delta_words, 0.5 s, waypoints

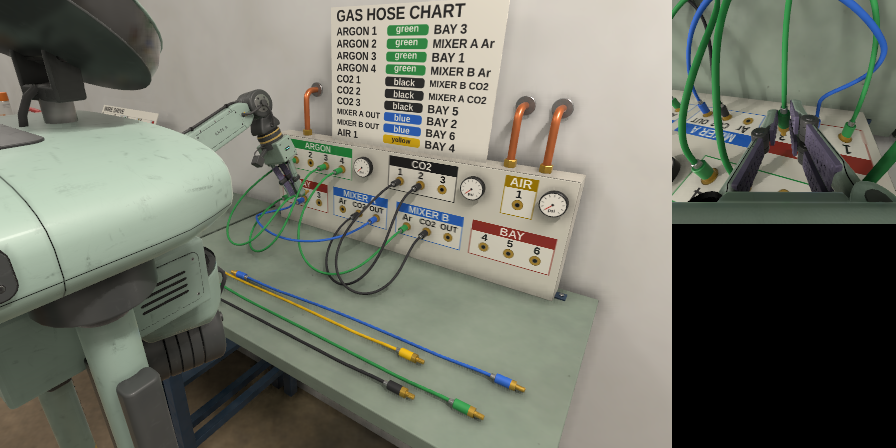R -111 374 1069, 38 92 6, -74 26 62, 14. Base. Camera 519, 0 41 91, 100 1 0

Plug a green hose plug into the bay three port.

R right 24 down 45 away 9 ccw 3 close 14
